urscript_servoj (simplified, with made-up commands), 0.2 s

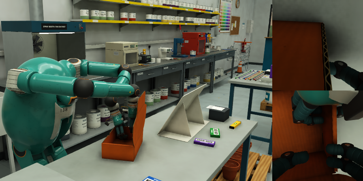R joints 100 18 -84 64 97 -72 -30, 503 94 877, -1 14 -99, -10 99 14, 25, tips 0 -22 129, 12 20 130, -12 21 130. L joints 89 48 -96 117 52 -72 17, 445 114 814, 38 5 -92, -14 99 0, 4, tips 0 11 128, 12 -10 129, -12 -10 128. Torso joints 469. Base. Camera 990 -1254 1438, -33 92 -23, 94 34 1
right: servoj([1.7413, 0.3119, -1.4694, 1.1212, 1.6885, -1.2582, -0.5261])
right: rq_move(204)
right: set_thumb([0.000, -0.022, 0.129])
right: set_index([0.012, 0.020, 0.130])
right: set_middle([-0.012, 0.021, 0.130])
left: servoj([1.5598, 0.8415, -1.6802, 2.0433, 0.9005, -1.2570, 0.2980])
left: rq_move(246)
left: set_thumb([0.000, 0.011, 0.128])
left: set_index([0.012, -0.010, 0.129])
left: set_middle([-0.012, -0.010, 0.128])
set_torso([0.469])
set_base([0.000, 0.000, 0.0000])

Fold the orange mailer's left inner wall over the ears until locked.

right: servoj([1.7329, 0.2998, -1.4745, 1.1022, 1.6800, -1.2529, -0.5342])
right: rq_move(202)
right: set_index([0.012, 0.021, 0.131])
right: set_middle([-0.012, 0.020, 0.130])
left: servoj([1.5493, 0.8343, -1.6889, 2.0266, 0.8948, -1.2456, 0.2922])
left: rq_move(254)
left: set_thumb([0.000, -0.004, 0.117])
left: set_index([0.012, 0.002, 0.123])
left: set_middle([-0.012, 0.001, 0.123])
set_torso([0.468])
set_base([0.000, 0.000, -0.0001])
